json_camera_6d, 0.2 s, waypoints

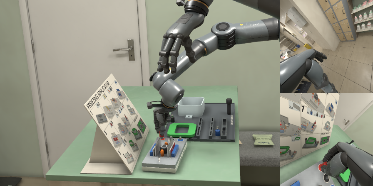R 85 151 1790, 4 95 32, -25 -30 92, 10, tips 18 33 123, 25 59 125, 6 61 124, -14 43 56. L 104 -82 1209, 7 95 30, 71 -25 66, 96, tips 17 13 122, 29 -106 123, 6 -107 125, -18 -107 121. Camera 748, -7 -95 -29
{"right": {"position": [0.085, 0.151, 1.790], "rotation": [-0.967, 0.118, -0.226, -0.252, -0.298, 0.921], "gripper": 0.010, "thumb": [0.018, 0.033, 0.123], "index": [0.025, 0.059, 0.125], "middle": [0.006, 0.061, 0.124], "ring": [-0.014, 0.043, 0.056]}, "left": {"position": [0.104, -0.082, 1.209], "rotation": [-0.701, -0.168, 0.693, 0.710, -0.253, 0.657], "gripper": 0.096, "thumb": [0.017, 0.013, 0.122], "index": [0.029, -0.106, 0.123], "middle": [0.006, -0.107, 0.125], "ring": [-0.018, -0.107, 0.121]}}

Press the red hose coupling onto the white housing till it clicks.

{"right": {"position": [0.085, 0.161, 1.793], "rotation": [-0.967, 0.119, -0.225, -0.251, -0.298, 0.921], "gripper": 0.000, "thumb": [0.021, 0.062, 0.110], "index": [0.024, 0.043, 0.118], "middle": [0.006, 0.047, 0.117], "ring": [-0.013, 0.042, 0.056]}, "left": {"position": [0.104, -0.082, 1.210], "rotation": [-0.700, -0.167, 0.694, 0.711, -0.253, 0.656], "gripper": 0.096, "thumb": [0.017, 0.013, 0.122], "index": [0.029, -0.106, 0.123], "middle": [0.006, -0.107, 0.125], "ring": [-0.018, -0.107, 0.121]}}
